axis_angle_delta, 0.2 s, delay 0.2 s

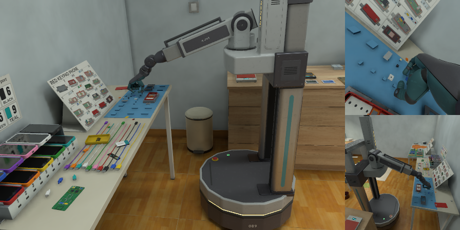R 680 -70 812, 0 -2 -100, 99 -12 0, 6, tips 17 30 104, 18 65 105, 6 36 87, -9 31 78, -19 32 70. Base. Camera 283 1623 1405, 10 -91 -40, -99 -8 -7

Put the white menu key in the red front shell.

position: 0.1 1.8 -2.6; rotation: 0.31 -0.11 0.94 0.9; gripper: 0.6; thumb: 0.0 0.0 0.0; index: 0.0 0.0 0.0; middle: 0.0 0.0 0.0; ring: 0.0 0.0 0.0; little: 0.1 0.0 0.0
base: 0.0 0.0 0.0
